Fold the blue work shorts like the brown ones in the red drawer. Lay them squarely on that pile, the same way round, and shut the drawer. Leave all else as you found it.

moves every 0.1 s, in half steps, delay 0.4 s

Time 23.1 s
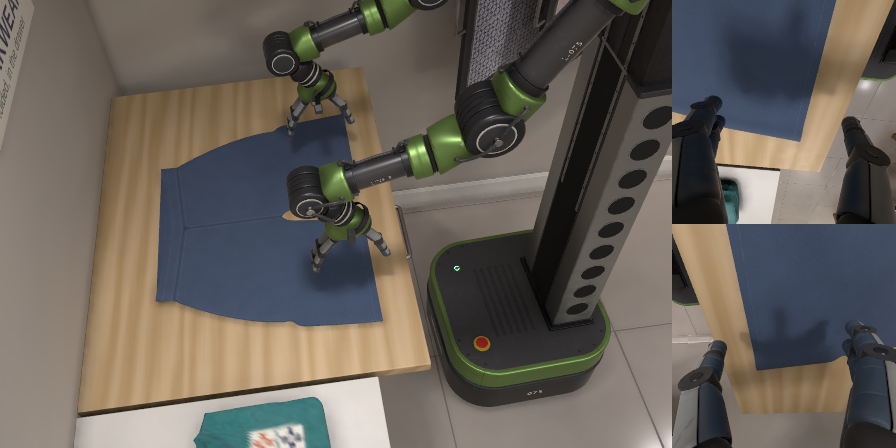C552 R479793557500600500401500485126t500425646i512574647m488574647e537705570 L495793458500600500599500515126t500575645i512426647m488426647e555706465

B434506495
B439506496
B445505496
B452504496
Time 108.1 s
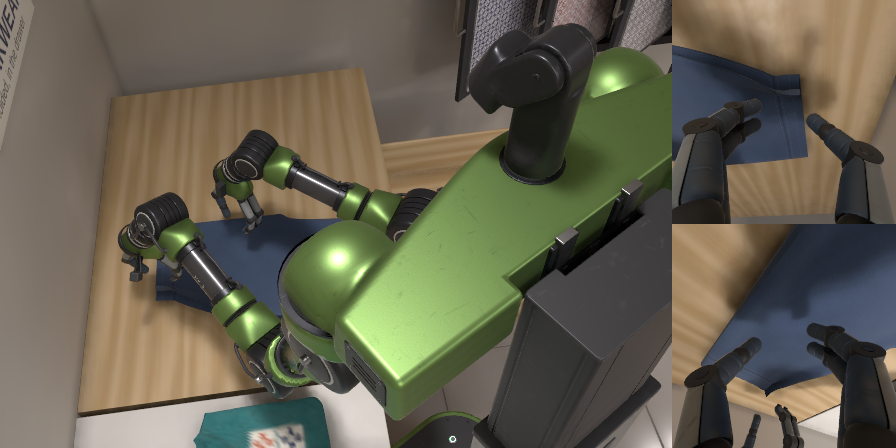C552 R430795487493599490579500439050t500466645i512533647m488533647e526752445 L391797456502599512401500515050t500534646i512468647m488467647e463764385

R515498509 L511498514 B502497508
R518498510500506500500 L512498516500506500500 B502496510
R518498510500506500500 L512498519500506500500 B502495511
R521500511500506500500 L514498522500506500500 B502495512
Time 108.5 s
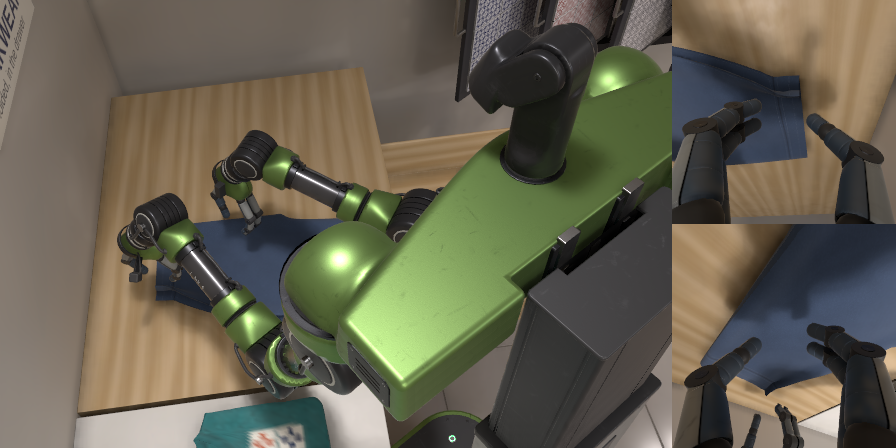C552 R430795487493599490580500439050t500466645i512533647m488533647e526752445 L390797456502599512401500515050t500534646i512468647m488467647e463763385

R524498513501506502500 L516496523501506502500 B503494513
R526498515501506502500 L517498525500508500500 B503494515
R527498517500508500500 L518498526500508500500 B503493517
R529498517500508500500 L521498530500508500500 B503493518
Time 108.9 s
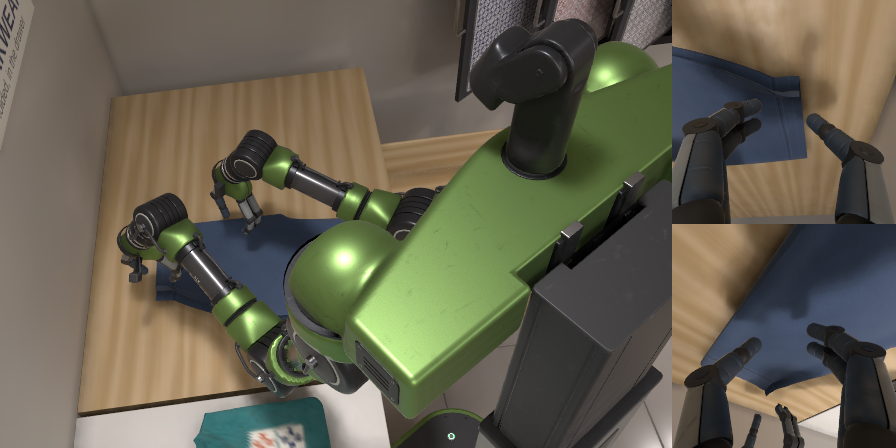C552 R429795487493599490580500439050t500466645i512533647m488533647e526753446 L390797455502599512401500514050t500534646i512468647m488467647e464763385

R530498519500510500500 L522498531500508500500 B503492518
R531498521500510500500 L523498533500510500500 B504492519
R531498521500510500500 L522498536500510500500 B504492520
R534500521500510500500 L523498537500510500500 B504491521
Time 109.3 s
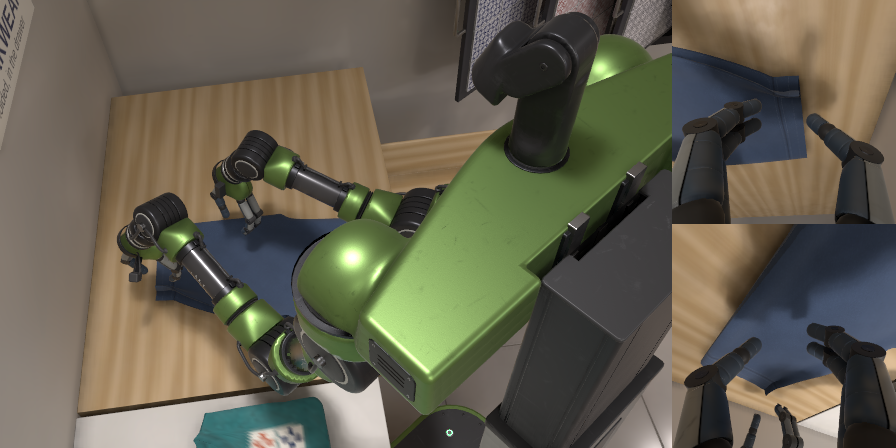C552 R429795487492599490580500440050t500466645i512533647m488533647e526755448 L390797455502599512401500514050t500534646i512468647m488467647e465762386

R535500523500512500500 L523498537502512499500 B504491522
R538498524500512500500 L526496538503512501500 B504491523
R538498524500512500500 L527498540501512502500 B504491524
R538498524500512500500 L525498541500512500500 B505490524
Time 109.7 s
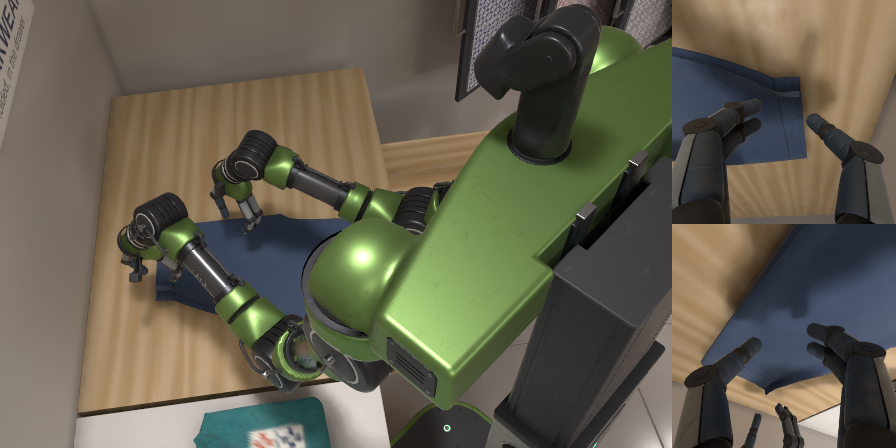C552 R429795487492599490580500440050t500466645i512533647m488533647e527757450 L390797455502599511401500514050t500534646i512468647m488467647e466761386

R539498525500512500500 L525498541500512500500 B505489525
R542500526500512500500 L527498544500512500500 B505489525
R542500526500512500500 L527498544500512500500 B505490525
R542496526500512500500 L529498543500512500500 B505490525
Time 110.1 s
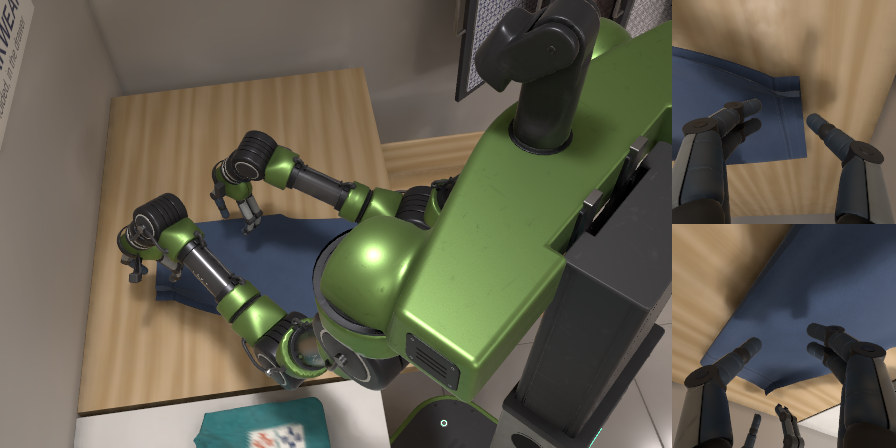C552 R429795486492599490580500440050t500466645i512533647m488533647e527759453 L390797455502599512401500514050t500534646i512468647m488467647e468761387

R541498524500512500500 L527498544500514500500 B505489526
R542498526500514500500 L527498544500514500500 B505489526
R543500528500514500500 L528498546501514502500 B505489526
R541500529500514500500 L527498544500512500500 B505490526
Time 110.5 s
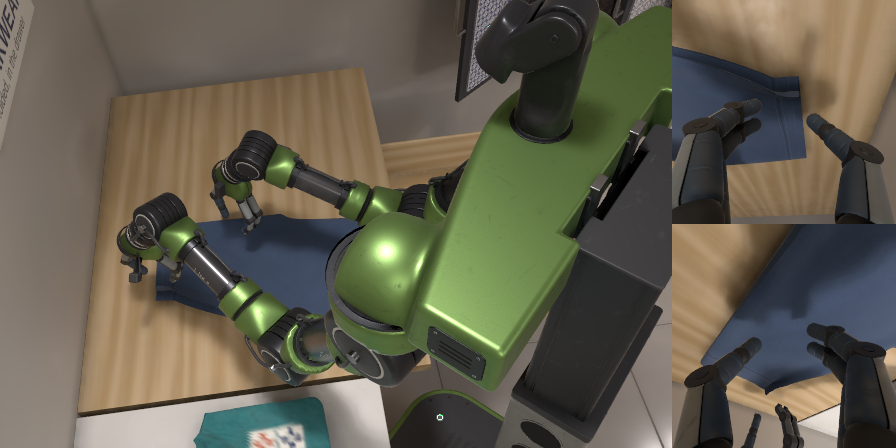C552 R429795487492599490580500440050t500466645i512533647m488533647e528762456 L390797455502599512401500514050t500534646i512468647m488467647e469760389

R542498526502512499500 L527498544500512500500 B505489526
R541498524501512497500 L527498544502512499500 B505490526
R539498525499512498500 L528498542502512499500 B504490525
R539498525500512500500 L528498542501512502500 B504490525
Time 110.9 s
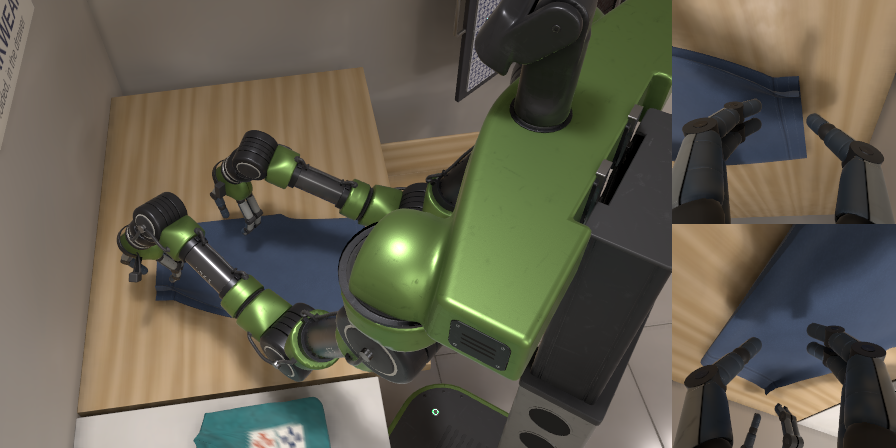C552 R429795487492599490580500440050t500466645i512533647m488533647e528764459 L390797455502599511401500514050t500534646i512468647m488467647e470758390

R539498525500512500500 L525498541501512502500 B504489524
R539498525500512500500 L526498543500514500500 B505490524
R538500524500512500500 L526498543500512500500 B505491523
R535500523500512500500 L524498539500512500500 B505491523
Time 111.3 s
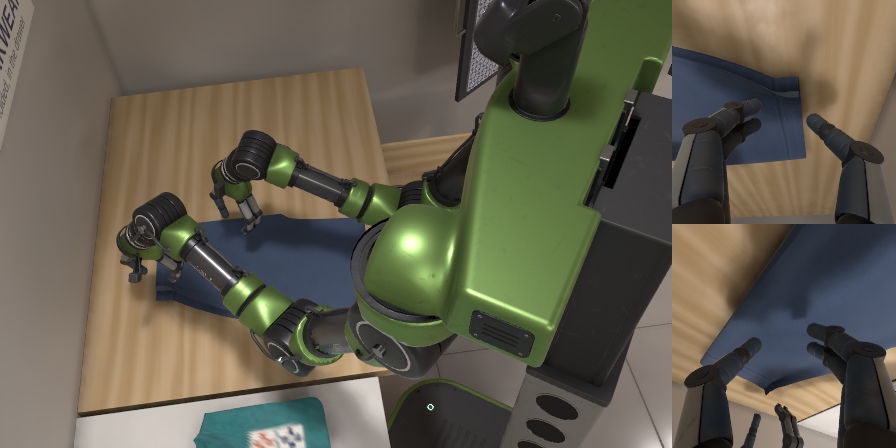C552 R429795487493599490580500440050t500466645i512533647m488533647e528766462 L390797455502599512401500514050t500534646i512468647m488467647e472757391

R534500521502512499500 L523500537500510500500 B504491522
R534498521502510499500 L522498536500510500500 B504491521
R533498520500510500500 L524498535500510500500 B503492520
R533498520500510500500 L523498533500510500500 B503492519
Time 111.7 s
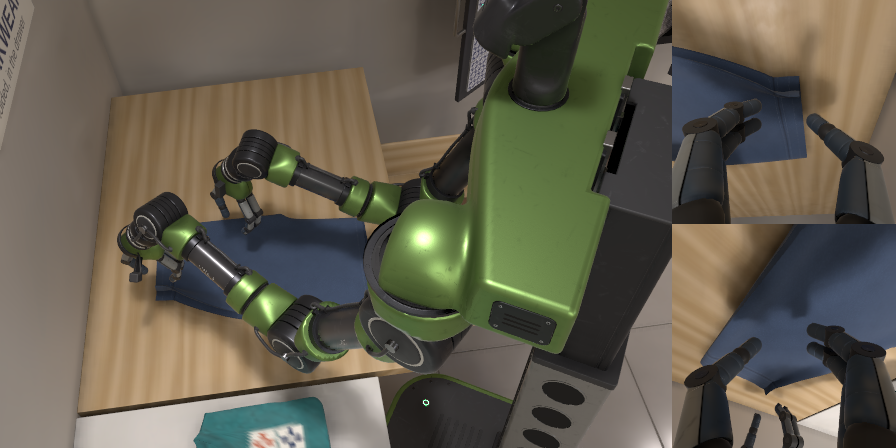C552 R429795487492599490580500440050t500466645i512533647m488533647e528768465 L390796455502599512401500514050t500534646i512468647m488467647e473756393

R530498519500510500500 L521498530502510499500 B503492518
R527498517500508500500 L518498529502510499500 B504493517
R526500515500508500500 L517498527500508500500 B503494516
R523500514500508500500 L516498526500508500500 B503494515
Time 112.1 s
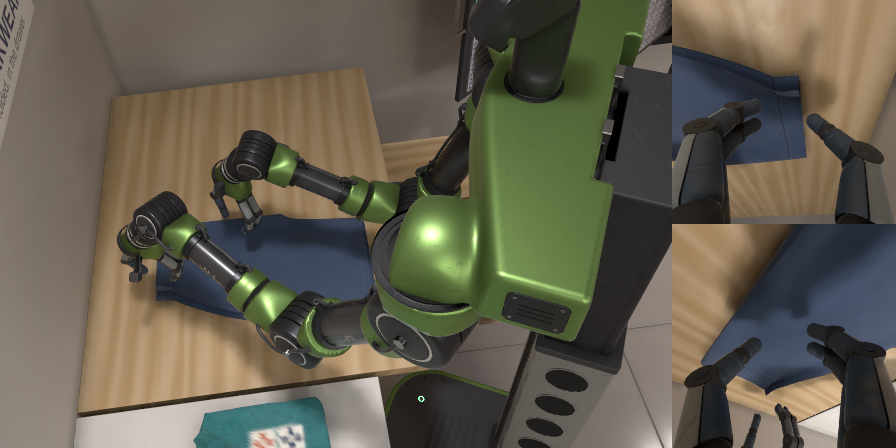C552 R429795487493599490580500440050t500466645i512533647m488533647e528769468 L390797456502599511401500514050t500534646i512468647m488467647e474756394

R522498512 L515498521501506502500 B502494513
R522498512500506500500 L515496521501506502500 B502495512
R519498512500506500500 L513498518500506500500 B502496511
R517498508 L509498515 B502496510
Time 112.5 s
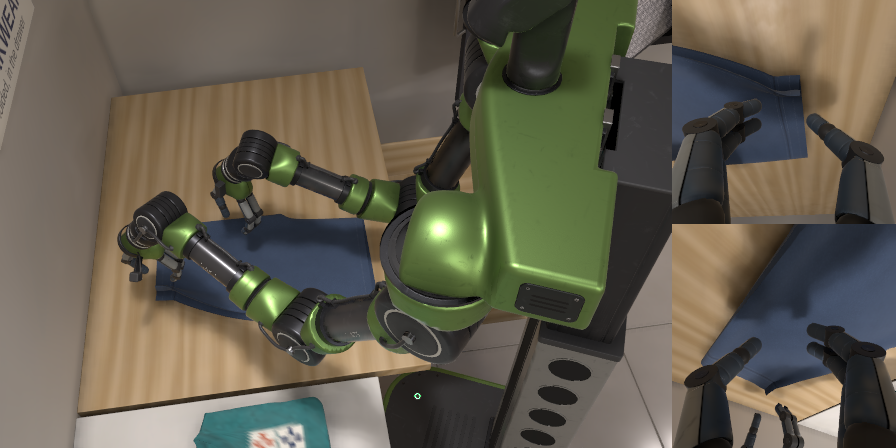C552 R429795487492599490580500440050t500466645i512533647m488533647e528770470 L390797456502599512401500515050t500534646i512468647m488467647e475755395

R514498508502504499500 L507500512500504500500 B502496508
R511498507 L507500512 B501497506
R510498505500504500500 L508498509500504500500 B501498505
R508498502 L508498505 B500499504
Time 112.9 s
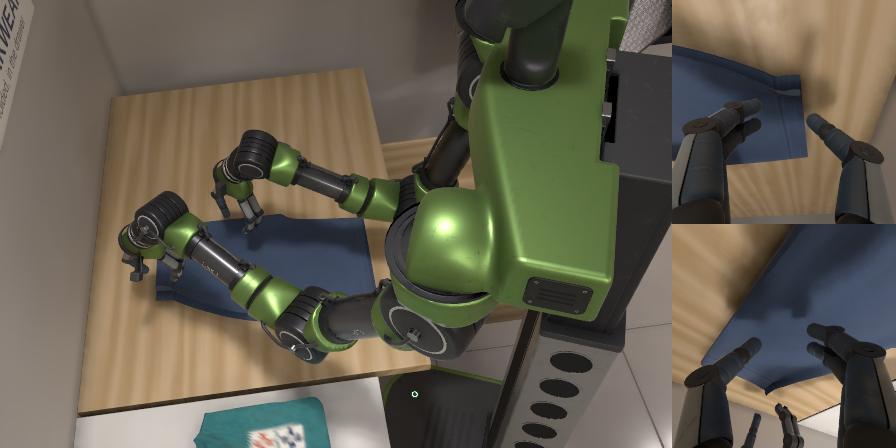C552 R430795487492599490580500439050t500466645i512533647m488533647e528771471 L391796456501599512401500514050t500534646i512468647m488467647e476755396

R507498500 L506498501 B500499503
R504500500
L503498501
hold
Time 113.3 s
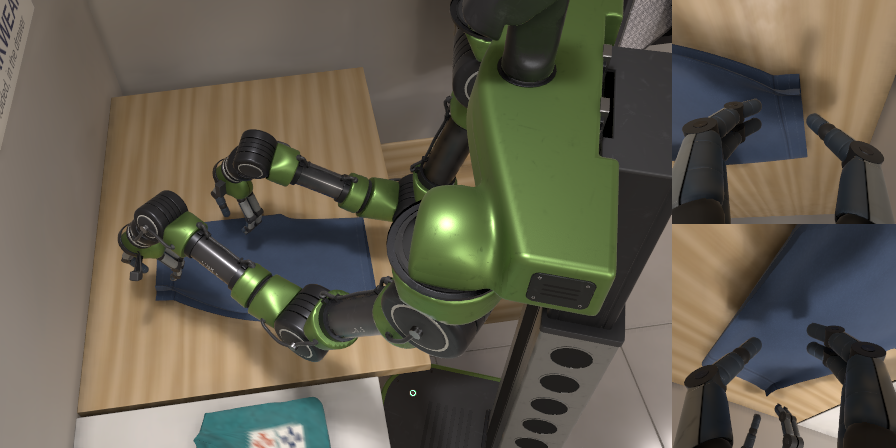C552 R430795487493599491580500439050t500466645i512533647m488533647e528771472 L390797456502599512401500514050t500534646i512468647m488467647e476755397

hold
hold
hold
R500498500 L503500501
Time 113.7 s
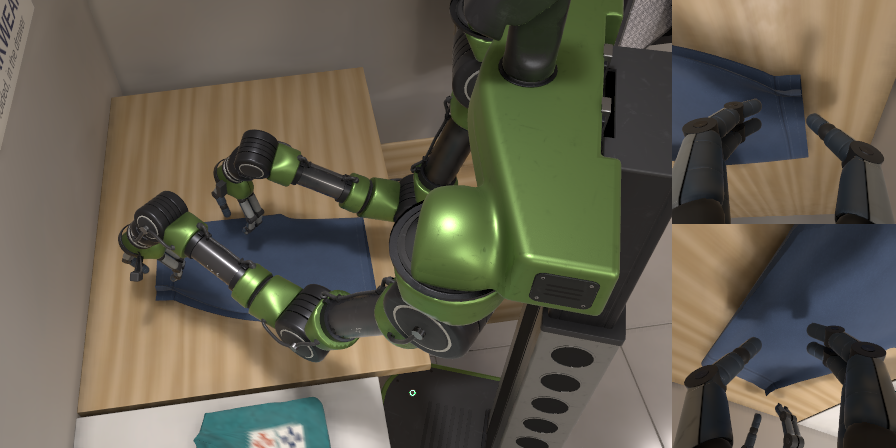C552 R430795487492599490579500439050t500466645i512533647m488533647e528771472 L391797456502599512401500515050t500534646i512468647m488467647e477755397

R498498501
R495498503500498500500 L506504506
R492498502 L505506509
R487498506500496500500 L508510514
R483498506500496500500 L509512515
R477498509500494500500 L510516517
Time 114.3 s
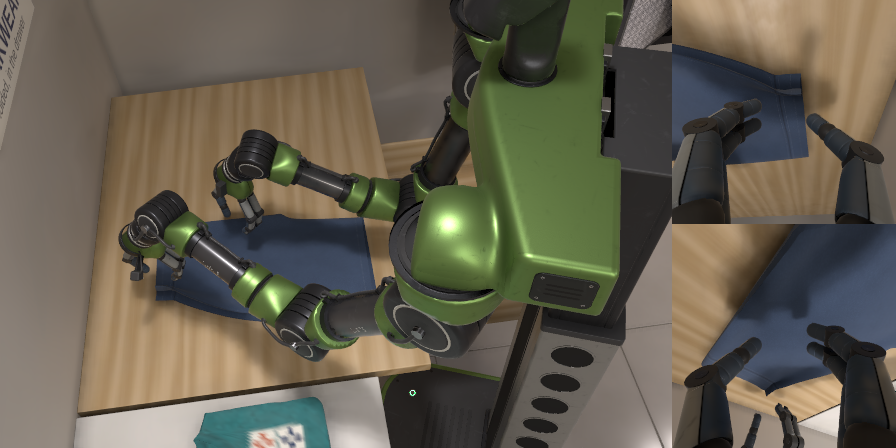C552 R430795487492599490579500439050t500466645i512533647m488533647e528771472 L391797456502599512401500515050t500534646i512468647m488467647e477754397

R476498510501492502500 L512522519
R472500512501492502500 L512526516
R470500512500492500500 L512528516
R469500510500492500500 L512530512
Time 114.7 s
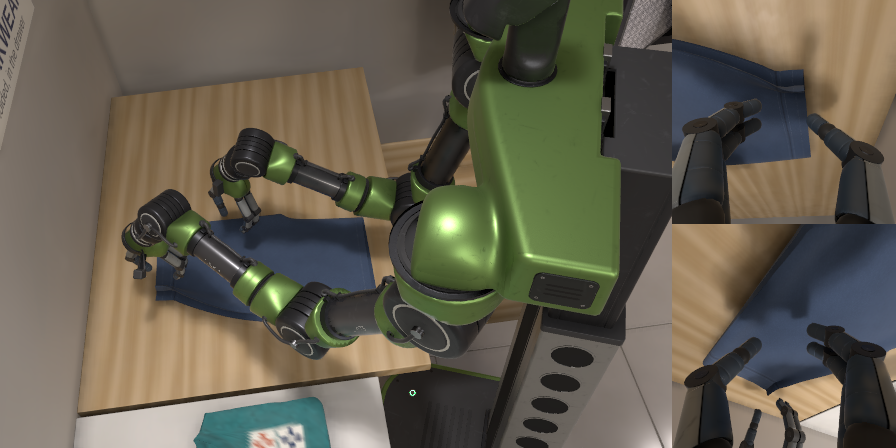C552 R428795488493599490580500441050t500466645i512533647m488533647e526771473 L392798458502599511401500515050t500534646i512468647m488467647e477754398

R469500510500492500500 L510532508
R469498510501492502500 L508536502
R469500510500492500500 L508538498
R468500508501492502500 L506534494
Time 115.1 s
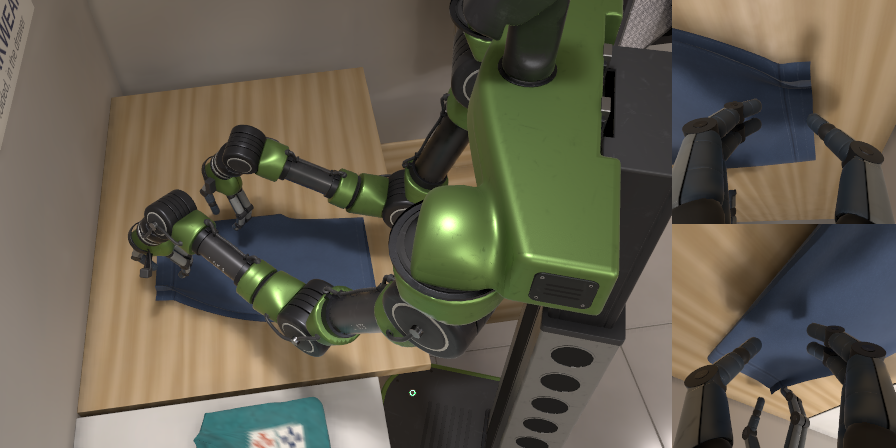C552 R423795490493599490583500444050t500466645i512533647m488533647e522770474 L393802462502599511401500515050t500534646i512468647m488467647e478754399

R468500505500490500500 L505526490
R468500505500492500500 L504514479
R470500504500492500500 L504506469
R469500503501492502500 L506502461
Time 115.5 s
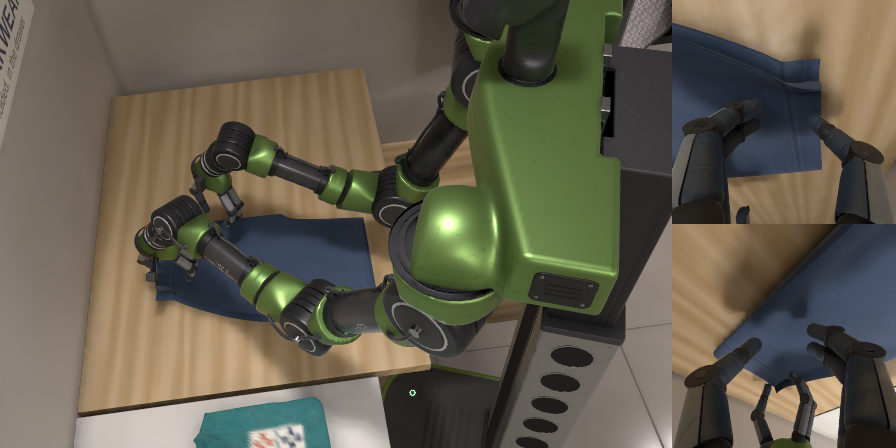C552 R418796492494599489585500448050t500466645i512533647m488533647e517768475 L395809463502599511401500515050t500534646i512468647m488467647e478755399

R471500502501490502500 L506500456
R469502500 L508500455
R469502500500492500500 L507502454
R468504498500492500500 L505502455
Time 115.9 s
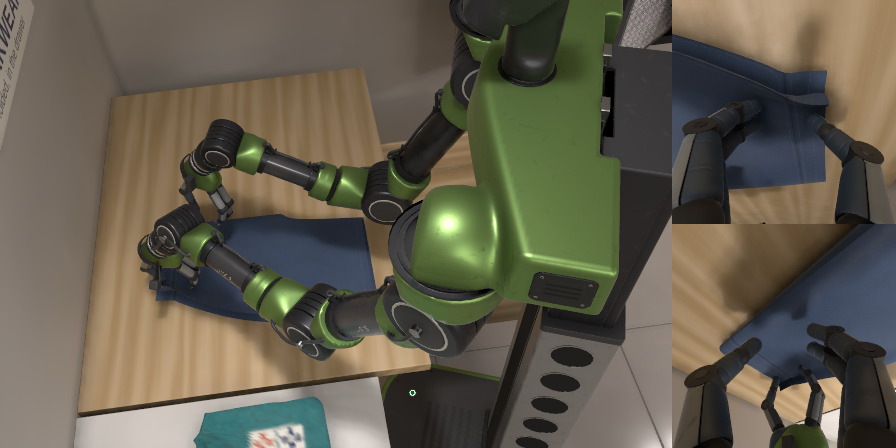C552 R413796493495599489588499452050t500466645i512533647m488533647e512765476 L395812461502599511401500515050t500534646i512468647m488467647e480756397

R468504498 L505500459
R468504498501494502500 L503496467
R468506498501494502500 L503492475
R470508497500494500500 L498480482
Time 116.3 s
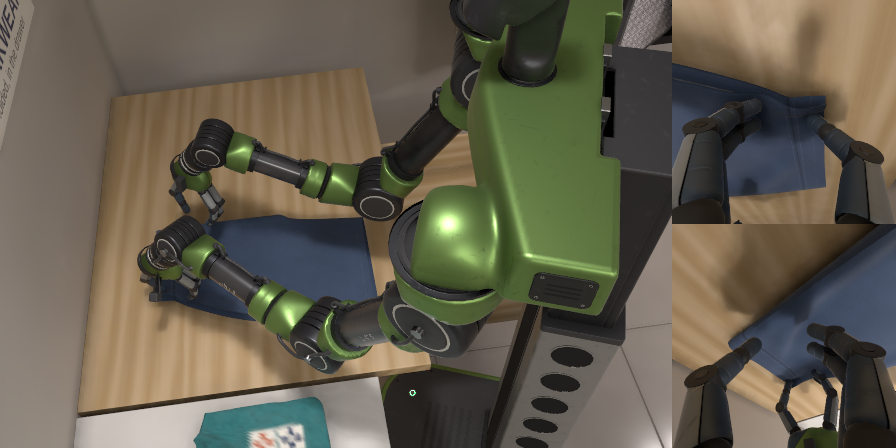C552 R407797494495599489590500457050t500466645i512533647m488533647e508763477 L396812453502599512401500515050t500534646i512468647m488467647e483760393

R470508497500494500500 L495468489
R470508497500494500500 L493464493
R470510497501494502500 L492468498
R470512497501494502500 L489478505
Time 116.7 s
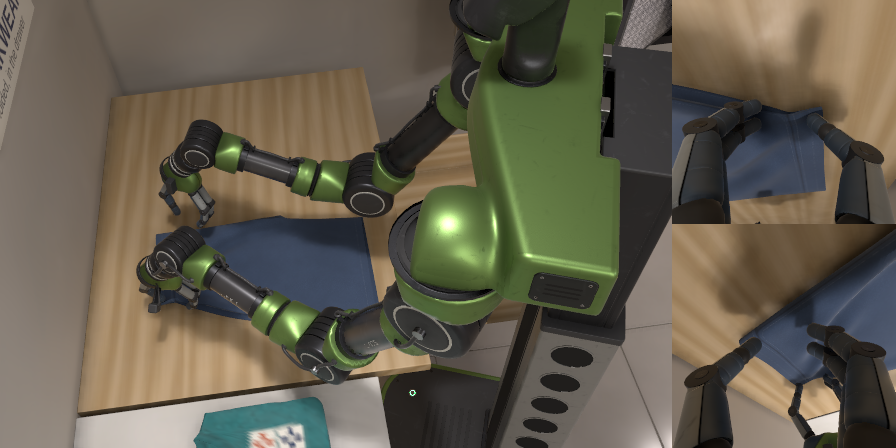C552 R401798494495599489592500460050t500466645i512533647m488533647e503761478 L397812447502599512401500515050t500534645i512468647m488467647e485762389

R470512497500494500500 L487486513
R470512497498494501500 L488492522
R472512496498494501500 L487494529
R476510496501494502500 L488494531
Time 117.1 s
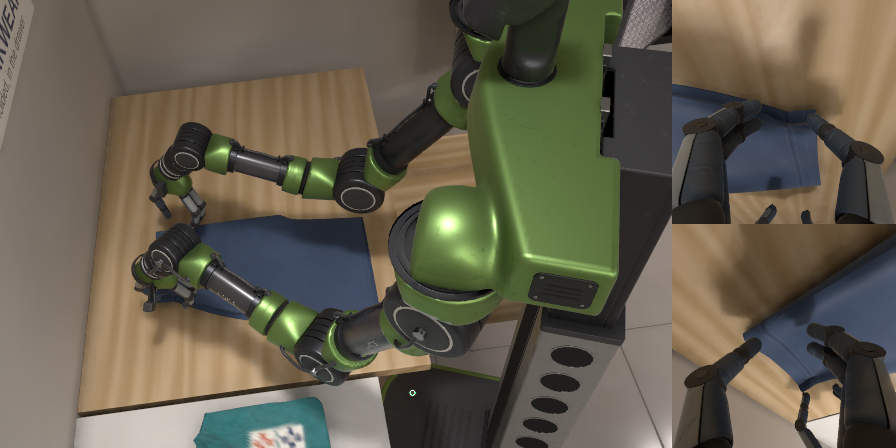C552 R396800493496599489593500464050t500466645i512533647m488533647e499758478 L395807446502599512401500515050t500534645i512468647m488467647e484762389

R479508496501496502500 L488496531
R483506496501496502500 L491496527
R486506497 L492498521
R492504498500498500500 L493498516
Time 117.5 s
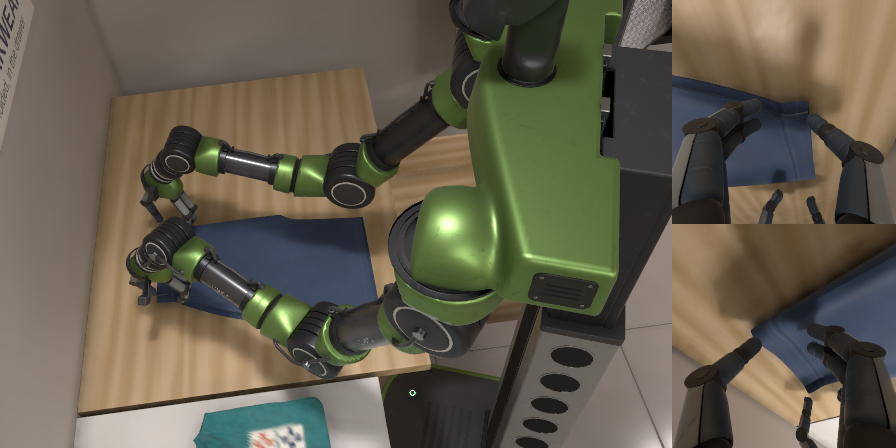C552 R390802493496599488594499467050t500466645i512533647m488533647e494754479 L393806449502599512401500515050t500534645i512468647m488467647e481759391

R494502499 L496496509
L500498504
R501498497
hold
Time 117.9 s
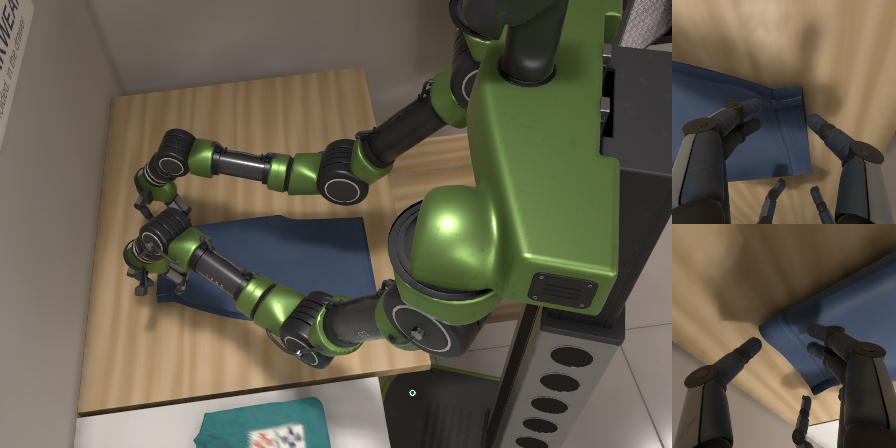C552 R387804492496599489595500469050t500466645i512533647m488533647e492752479 L391806454502599511401500515050t500534645i512468647m488467647e478756395

hold
hold
R501500497 L501500502502500499500
R498502497499500498500 L499502506
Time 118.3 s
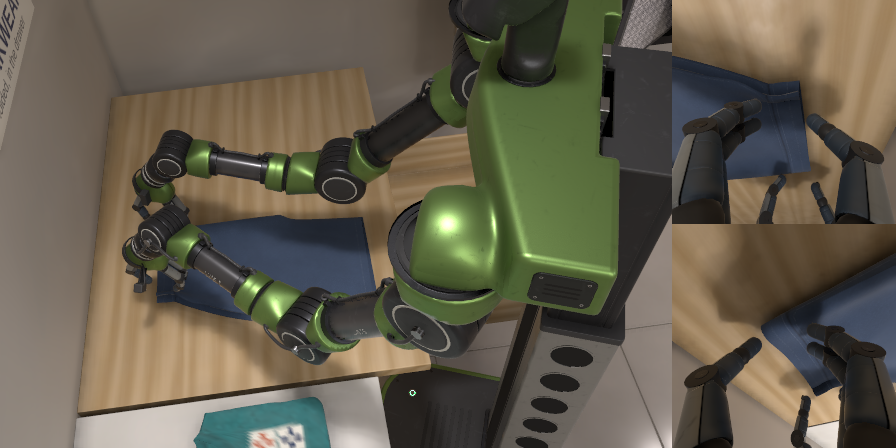C552 R386804492496599489595500470050t500466645i512533647m488533647e491751479 L390805455502599511401500515050t500534645i512468647m488467647e477755396

R495508491498500497500 L497504511501500497500
R494512490499500494500 L496508517500500496500
R493516488499500494500 L495512519499500494500
R494516490499500494500 L496514517499500494500
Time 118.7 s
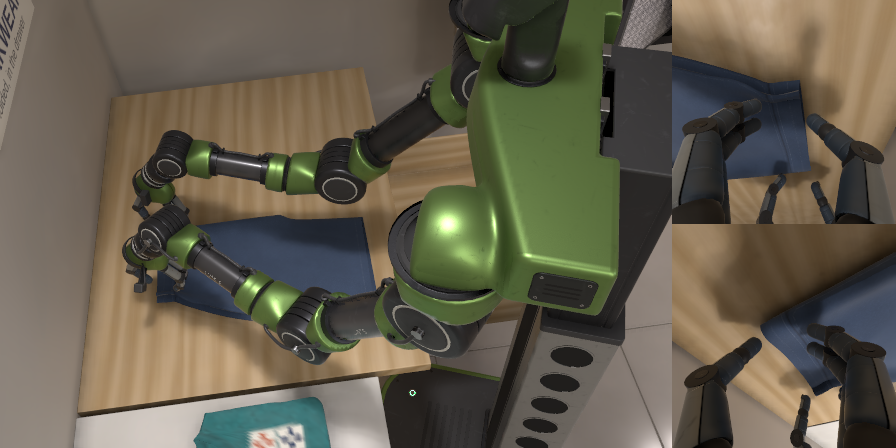C552 R386804492496599489595500470050t500466645i512533647m488533647e491751479 L390806455502599512401500515050t500534645i512468647m488467647e477755396

R495518491499500494500 L497514514499500494500
R499518494499500494500 L498516508499500494500
R500518496 L500516504500500496500
R501520497 L501518502
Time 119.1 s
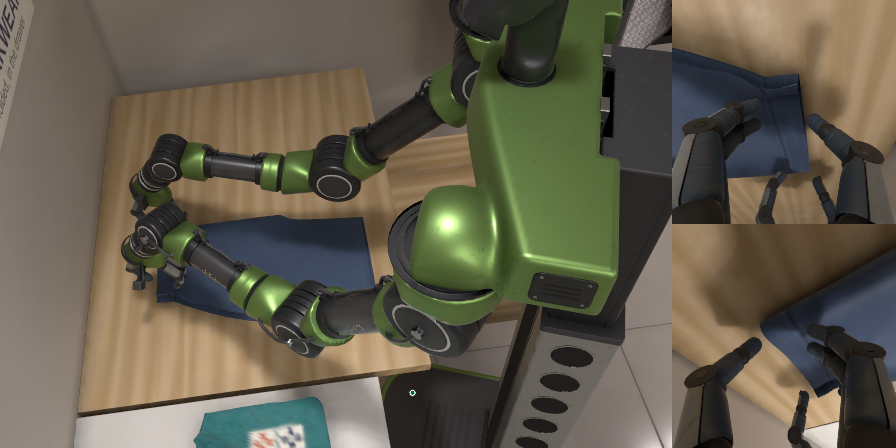C552 R385807491500599488595497470050t500466645i512533647m488533647e488749479 L389807458505599512401503515050t500534645i512468647m488467647e475753398

R502520499 L502518499
R502518499 L502518499
R502516499 L502516499
R503512498 L502512499
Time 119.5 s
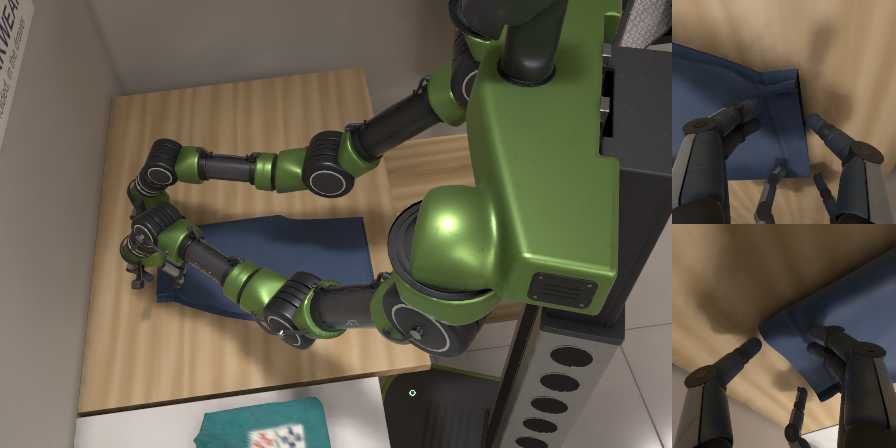C552 R384810490503599487595493470050t500466645i512533647m488533647e485746479 L389810460508599511401507515050t500534645i512468647m488467647e472750400

hold
R503504498
Li500499500
hold
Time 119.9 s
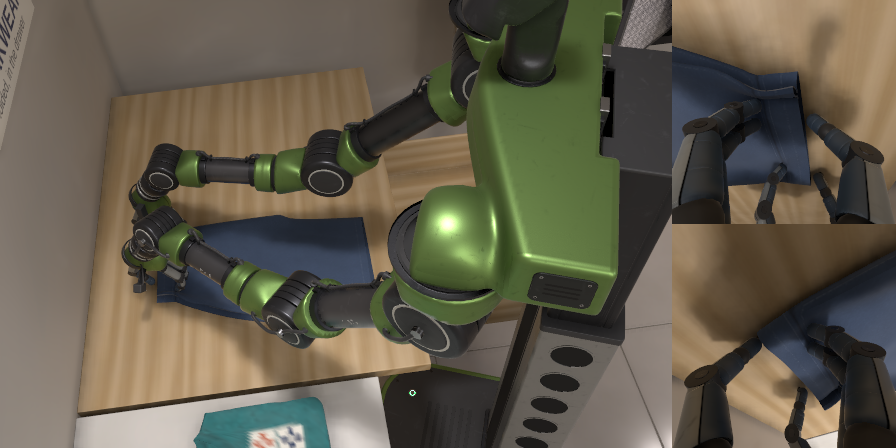C552 R384813490503599487595493470050t500466645i512533647m488533647e484745479 L389813460509599511401507515050t500534645i512468647m488467647e472749400

hold
R502504499497500495500 L502504499500500496500
R502506499495500489500 L502506499499500491500
Rt500499500 L502506499499500491500
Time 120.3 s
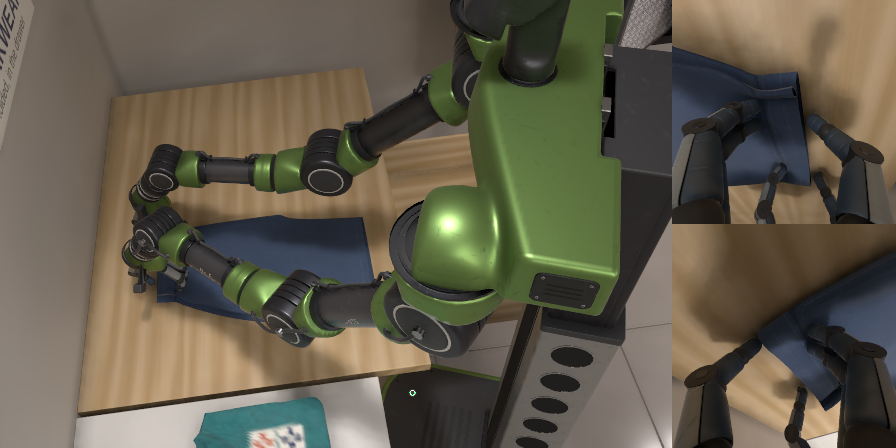C552 R384814490503599487595493470050t500466645i512533646m488533647e484745479 L389814460509599511401507515050t500534645i512467646m488467647e471749401

Ri500499500 L503506498
hold
hold
R508506498t500503501i500495500m500496500 L508506498t500497500i500504500m500504500
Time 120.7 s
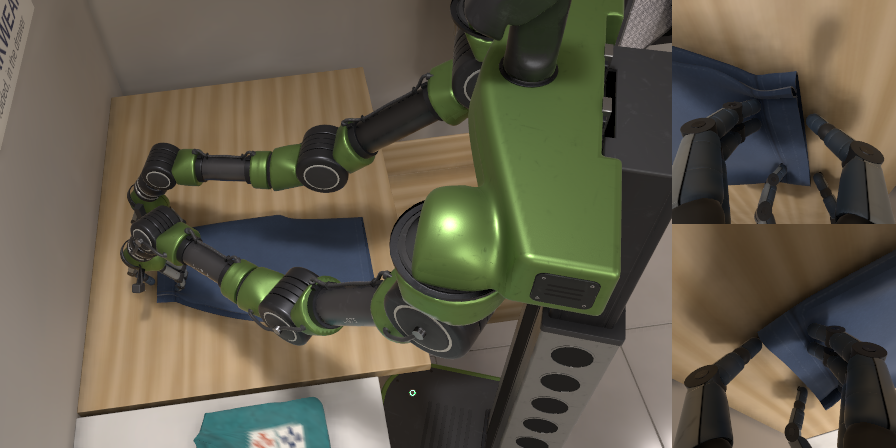C552 R384813490505599486595491470050t500467645i512534647m488533647e482742480 L389813460510599511401509515050t500534645i512467646m488467647e470748401

R510506496498500497500t500504501m500495500 L510506496t500496500i500505500m500505500
R511506495i500495500m500495500 L511506495500500496500m500505500
R516508495t500505500i500495500m500495500 L511506495t500496500i500505500m500505500
R516508495499500494500t500505500i500495500m500495500 L511506495499500494500t500496500i500505500m500505500
R516508495t500505500i500495500m500495500 L511506495i500505500m500505500
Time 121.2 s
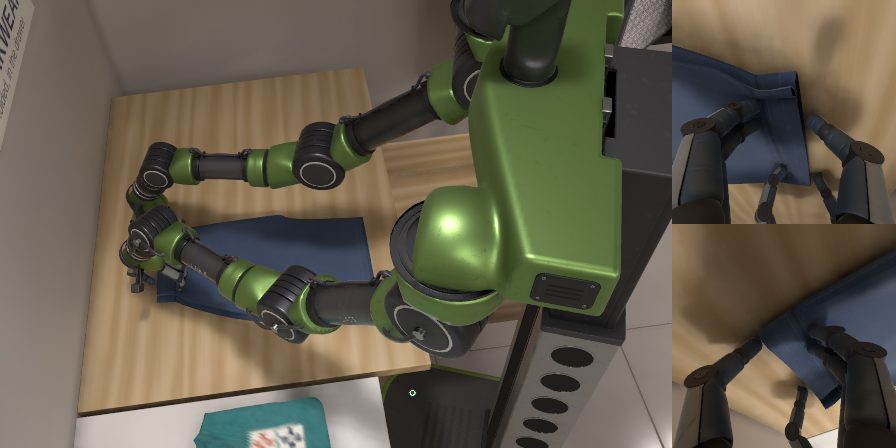C552 R383813490507599485595489470050t500467645i512534647m488533647e481741480 L388813460512599511402510515050t500534645i512467646m488467647e469747401

R514508496499500494500t500505500i500495500m500495500 L512506497499500494500t500496500i500505500m500505500
R514508496499500494500t500505500i500495500m500495500 L512506497499500494500t500496500i500505500m500505500
R514508496t500505500i500494500m500495500 L514508496499500494500i500505500m500505500
R514508496499500494500t500505500i500494500m500495500 L513508494499500494500t500496500i500505500m500505500
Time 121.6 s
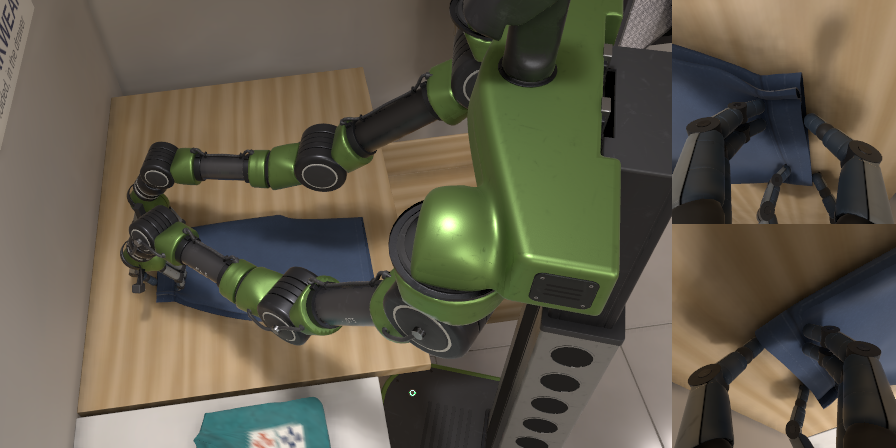C552 R384813490507599485595488470042t500470646i512529647m488528647e482742480 L389813460513599511402511515042t500531645i512471646m488473647e470747401

R514508496497500495500t500505500i500494500m500495500 L513508494499500494500i500505500m500505500
R514508496496500493500t500505500i500494500m500494500 L513508494498500492500t500496501i500505500m500505500
R514506496t500504500i500494499m500494499 L514508496499500491500i500505500m500505500
R514506496499500494500t500504500i500493499m500494499 L514508496499500491500t500496501i500506500m500505500
